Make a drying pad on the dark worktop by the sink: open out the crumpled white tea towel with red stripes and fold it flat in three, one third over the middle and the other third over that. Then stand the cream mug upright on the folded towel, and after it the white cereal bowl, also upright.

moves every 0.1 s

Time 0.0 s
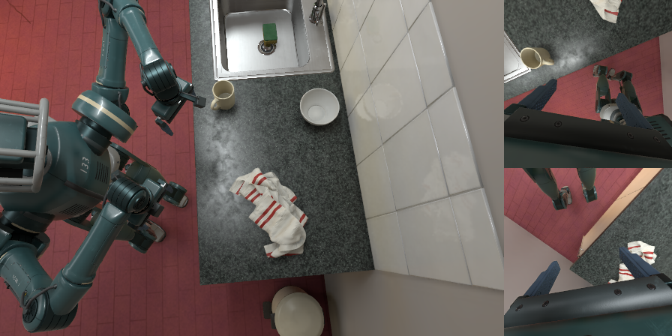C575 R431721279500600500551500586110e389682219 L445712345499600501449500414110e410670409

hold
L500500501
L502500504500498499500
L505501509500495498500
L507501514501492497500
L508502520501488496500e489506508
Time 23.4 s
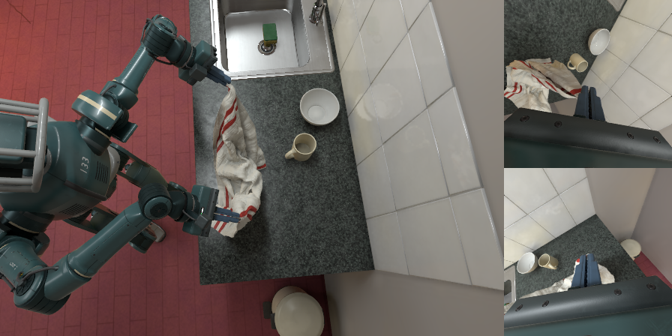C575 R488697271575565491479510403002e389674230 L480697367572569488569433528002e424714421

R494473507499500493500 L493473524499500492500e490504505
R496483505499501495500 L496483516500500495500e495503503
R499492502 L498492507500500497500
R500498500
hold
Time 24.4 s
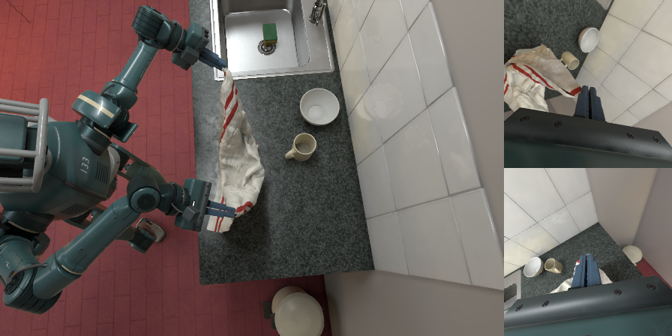C575 R487691273579560490479510403002e386670231 L478691373576563488564428528002e421716422

hold
hold
hold
hold
hold
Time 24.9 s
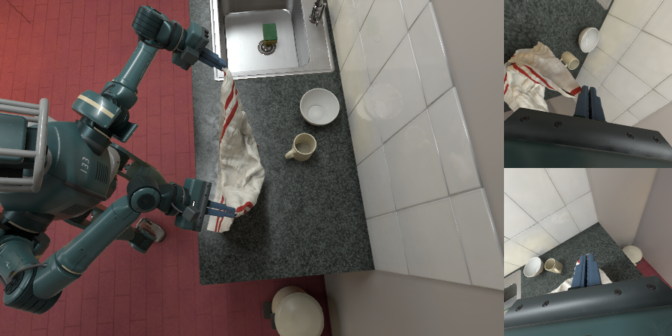C575 R487691273579560490479510403002e386670231 L478691373576563488564428528002e421716422

hold
hold
hold
hold
hold
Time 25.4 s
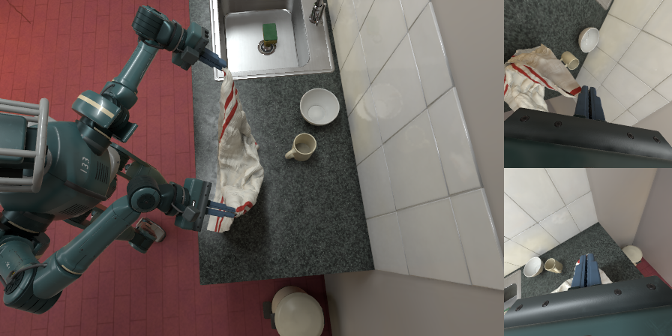C575 R487691273579560490479510403002e386670231 L478691373576563488564428528002e421716422

hold
hold
hold
hold
hold
hold
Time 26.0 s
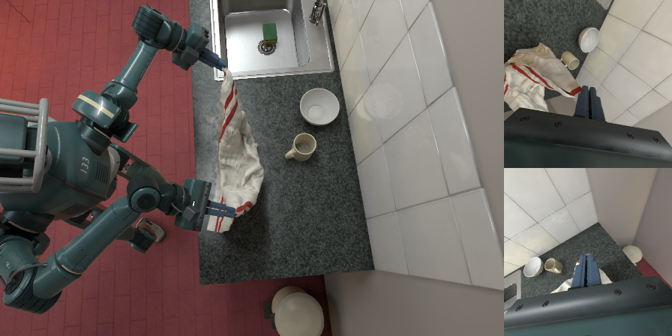C575 R487691273579560490479510403002e386670231 L478691373576563488564428528002e421716422

hold
hold
hold
R502505496500500501500 L502504504504502501500
R504510491501500502500 L504510510509505502500
R508518484501500504500 L508518517515509503500
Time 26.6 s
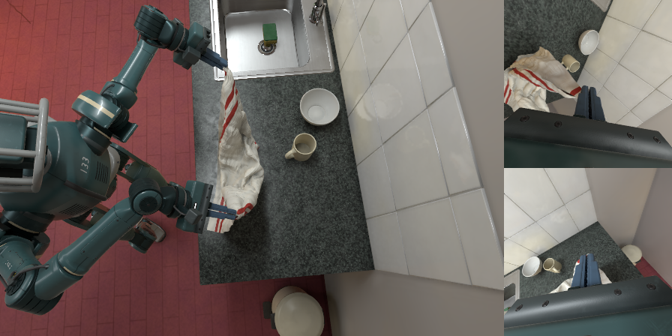C575 R488693271578562490479510403002e387672230 L479693375575565489566428522002e420716423

R511525479501501506500 L510525522521513503500
R512529475502501508500 L511529526525514504500
R512530474502501508500 L512530528526515504500e481503507
R513532474501501507500 L513531528526516504500
R513534476501501506500 L514533528525517504500
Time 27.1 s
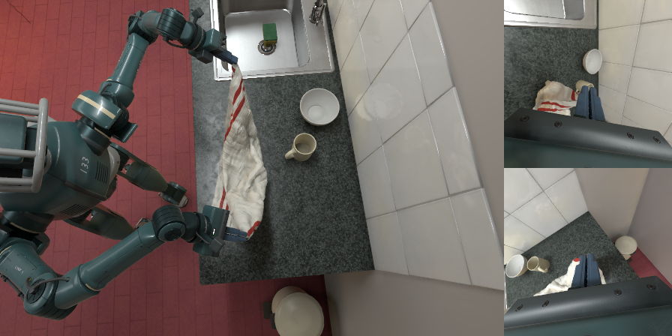C575 R494708258569572491477510403002e391681226 L486708388569573500570434472002e408718427

R512537478 L516537526522518503500
R512540479500500502500 L519539523520520502500
R512542481 L520541521518521502500
R512543482 L521543521516521502500e490502502
R511543482 L521543521516521502500e495503501
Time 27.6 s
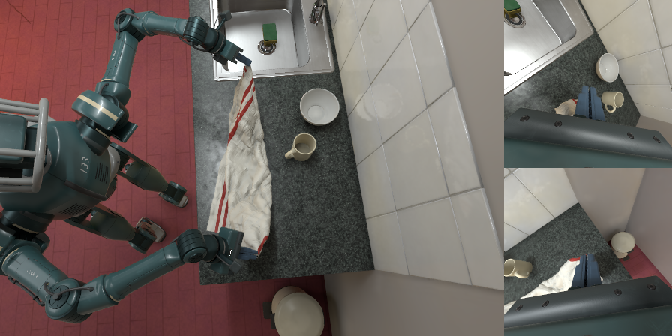C575 R500728248566575491476509403002e395693221 L495728399566575502556453432002e397718429

R511544482500500499500 L521543521516521502500e500501501
R511545484500500498500 L521545518516521502500e503499500
R510546486499500498500 L520546515515522501500e507499500
R508547488499500498500 L519547513515522501500e510500499
R507548491500499497500 L518548511514521501500e515499498
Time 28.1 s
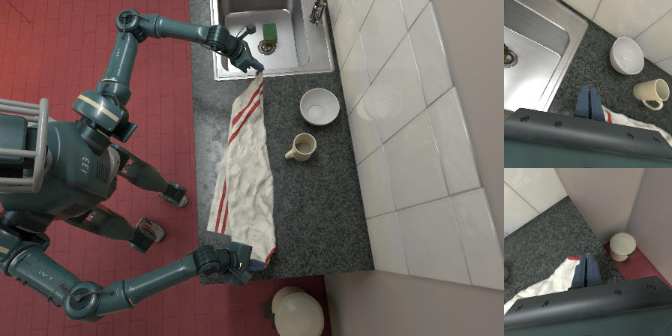C575 R506755239568573491477509403002e398706219 L507755410564577497520480404002e400718429

R506547492 L517547509513519501500e517500498
R505542492500500498500 L515543508511516501500e518501497
R503537496499500498500 L511538506508512501500e515501497
R502532497499500498500e503515504 L507532504506508500500e513501498
R502522498 L505523502504505500500e509500499
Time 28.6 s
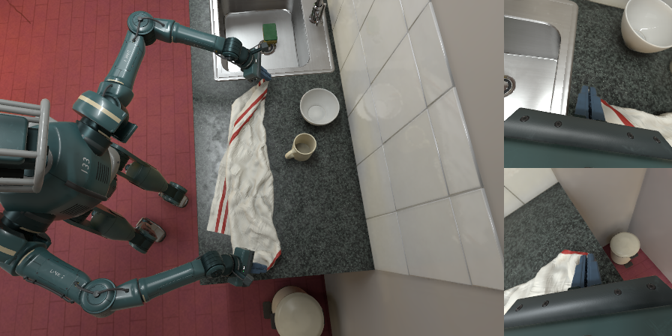C575 R508775236571570491478510403002e399719220 L514776413561579494495497400002e408718427

R501514499500500499500 L503515502503503500500e506500499
R500507500 L501507501
hold
hold
hold
R500500500
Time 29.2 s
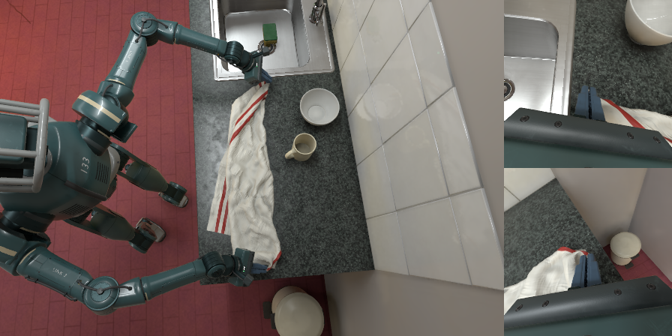C575 R509781236572569491479510403002e400721221 L515781414561579495491500400002e410718427

R500500500500500500536 L500500500500500500536
hold
hold
hold
hold
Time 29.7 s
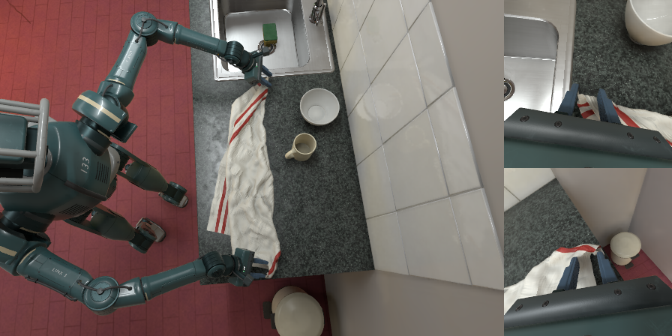C575 R509781236572569491479510403034e400721221 L515781414561579495491500400036e410718427

hold
hold
hold
R497493500 L500495500
R493484501 L500489500
R487478504501501501500 L500484500498495501500
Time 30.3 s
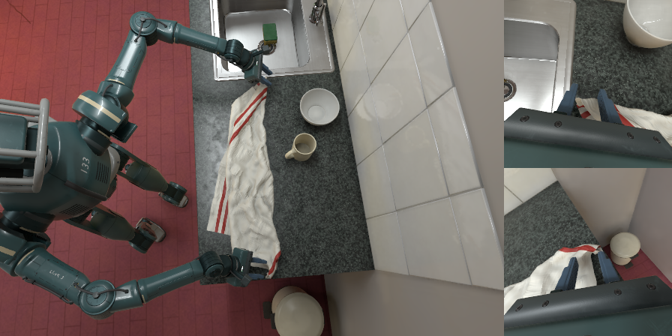C575 R507776236572569491478510403038e399718219 L515778414561579495492500400038e409718427

R483477506502503503500 L500483500496490501500
R482484510503505506500 L501488500494482502500
R481492512504506508500 L501494500492475503500
R481499514504506509500 L501497500491472503500
R481501514504507509500 L500499501491470504500e512503497
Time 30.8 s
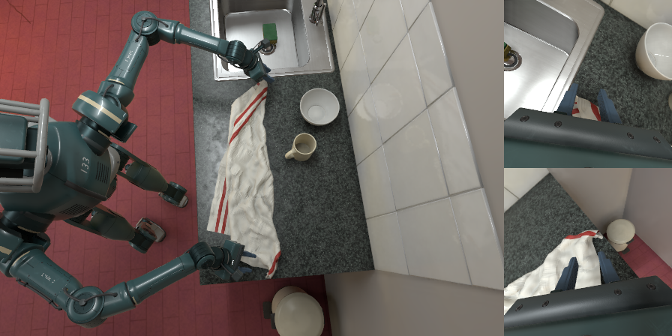C575 R496771242561578489467513406038e396710215 L515773414556582509533488406038e411717426

R480502515504508510500 L499500500490469504500
R481502515504507510500 L499500500490469503500
R480501515504507509500 L499500500490469504500
R480501515505507509500 L499499500490470504500
R481501515505507510500 L498500499490470504500
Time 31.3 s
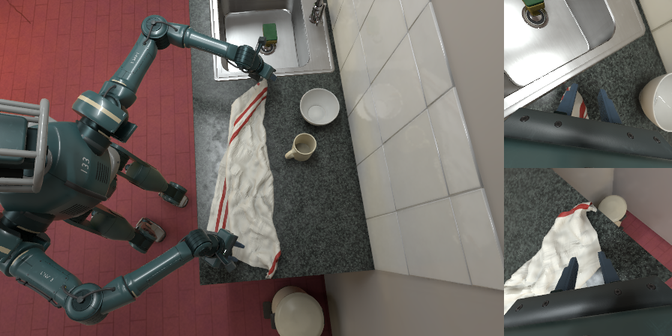C575 R485771250545588488453513413038e397707218 L515773415540589521579478443038e420718423

R481502515504507510500 L498500499491469504500
R481501515504507509500 L499500499491469504500
R480501515504508509500 L499500498490470503500
R480500514504508509500 L498500498490470503500
R480500515504507509500 L498500497491469504500
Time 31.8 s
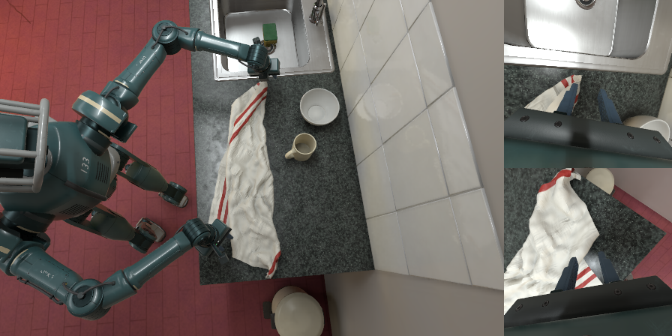C575 R475772258528596490439510422038e398706220 L514773414520595523598480499038e429718418

R481501515504507510500 L498500497491470504500
R481501516505507510500 L499500497490470504500
R480501516505507509500 L499499497490469504500
R480501515504507509500 L499499496491469504500e513497490
R481501515504507509500 L499499496491471503500e511497492
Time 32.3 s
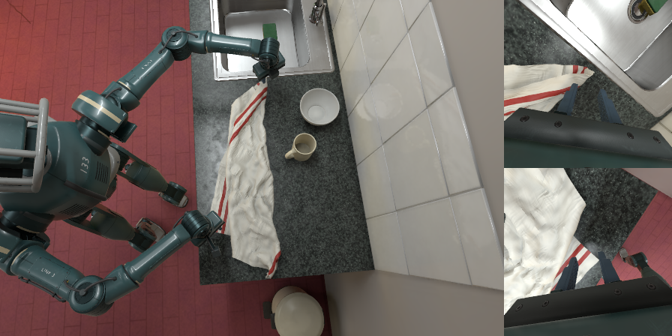C575 R465772266511599495429505430038e400706223 L514772412503599513586490551038e437718413

R483500514504507508500 L499500497492474503500e509498494
R486501511503505507500 L499500498494480503500
R491500507502503505500 L500499497496487502500
R496500503 L500500499498493500500
L500500500
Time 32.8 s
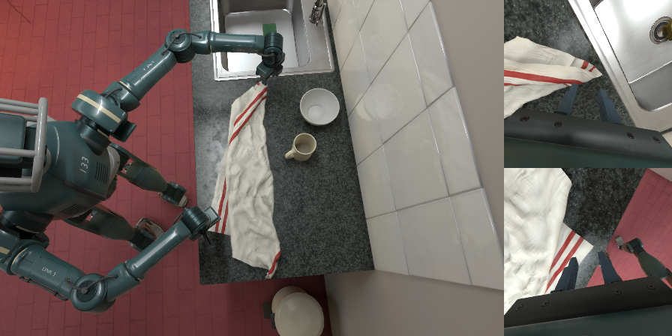C575 R459772271501600499423500436038e400706224 L513772411497600503564500577038e440718410

L500500500500500500500
hold
hold
R500503500 L499503502500505500500
R500507500 L498506503500511500500
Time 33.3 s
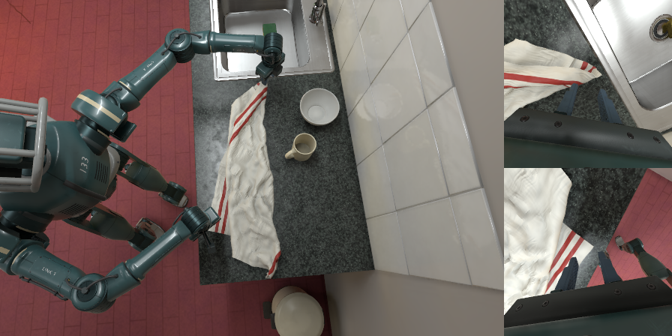C575 R459773271501600499423500436038e400707224 L513773411497600503568500573038e440718410

R500513500 L496511505501519500500
R500517501 L495515507502525501500
R500520501 L494517509501529501500
R500521501 L495518508501530501500
R500520500 L495517507501526500500
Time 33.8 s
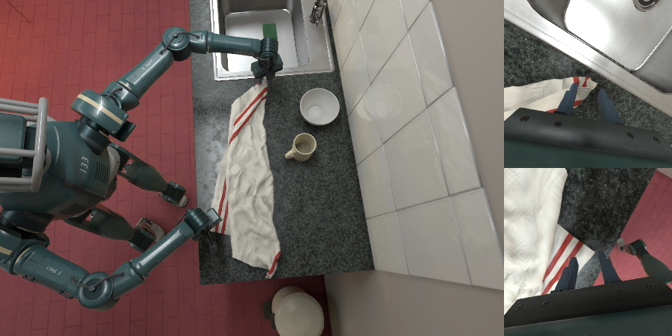C575 R459783271501600499423500436038e401712224 L510781415498600506595500533038e437719413

R500518500 L496516506501520500500
R501515500 L497514504501513500500
R500512500 L499512502500506501500
R500508500 L500508500
R500505500 L500505500500500500500
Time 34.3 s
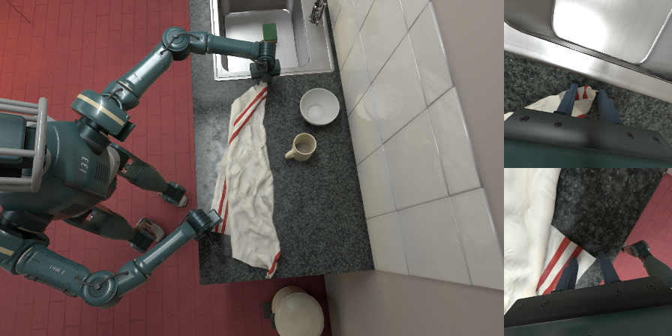C575 R459789271501600499423500436038e402715225 L509788416498600507599500516038e436719413

R500504500 L500503500
hold
hold
R503504503500500501462 L501501500500500500462
R506504505
R505504504
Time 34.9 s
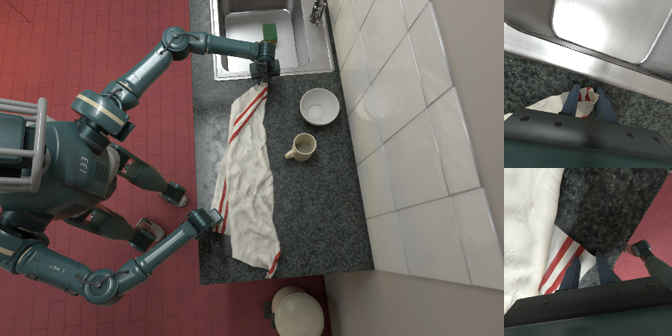C575 R460789272501600500423501436024e402716227 L509788416499600507599500516025e436719413

hold
hold
hold
hold
hold
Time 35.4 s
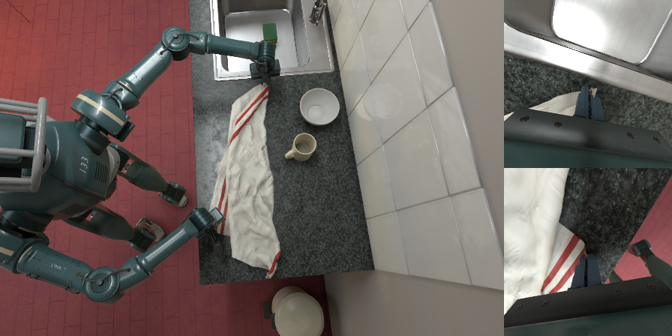C575 R461789273501600500423501436002e402716227 L509788416499600507599500516002e436719413

R499497498 L500495499
R499489497499500500500 L500486497
R501475495 L499473495
R502463493499498498500 L495464494499499498500
R505458490498495496500 L489459492497499495500
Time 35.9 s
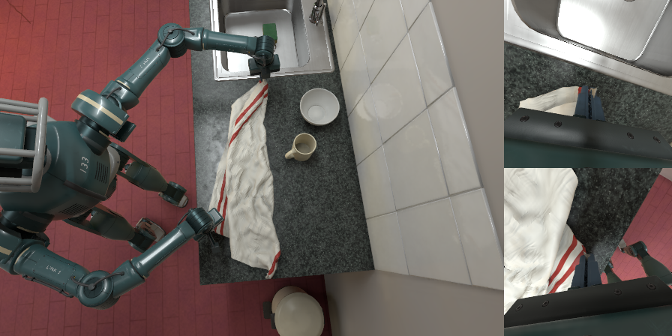C575 R462777270503600498425501434002e401711225 L508775414501600506599498517002e433718415

R508457487497493493500 L482458490496499493500
R510457485496491491500 L475458489495499491500
R512456482495489490500 L471457488495500490500e459499520
R513456482494488489500 L469457487494500489500e459503517
R513457483494488488500 L469458487494499489500e461505513
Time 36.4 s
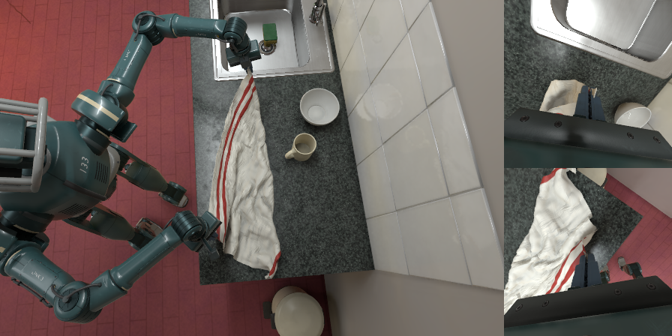C575 R468753261522597492439507421002e396697220 L493752408520598497596481519002e414716425

R513457483494488488500 L469458487493499489500
R513457483495488489500 L469458487493499489500
R513457483495489489500 L469458487494499489500
R513456483495489489500 L469457487494499489500e475509503
R512456484494488488500 L469456487493500489500e482510501
